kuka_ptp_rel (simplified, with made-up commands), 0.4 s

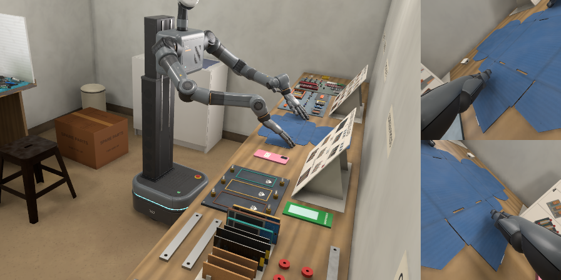R joints 47 31 -40 64 46 -57 12, 733 -191 814, -6 -3 -100, 95 32 -6, 30, tips 58 103 74, 33 143 96, 6 155 99, -22 144 97. L joints 36 40 -38 83 36 -61 31, 685 235 814, -6 0 -100, -99 10 6, 30, tips 58 -103 74, 33 -144 95, 6 -155 98, -22 -144 97. Torso joints 631. Base. Camera 1229 -1763 1574, -43 80 -43, 86 50 7

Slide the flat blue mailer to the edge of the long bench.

R: PTP_REL {A1 -9.98, A2 6.11, A3 2.15, A4 17.43, A5 -3.96, A6 -3.72, A7 5.91}
R: GRIP(28.2)
L: PTP_REL {A1 -8.54, A2 3.95, A3 1.71, A4 13.55, A5 -3.73, A6 -3.05, A7 4.95}
L: GRIP(27.2)
L: SET_index({index_x 0.1, index_y 2.2, index_z 1.0})
L: SET_middle({middle_x 0.0, middle_y -0.1, middle_z -0.4})
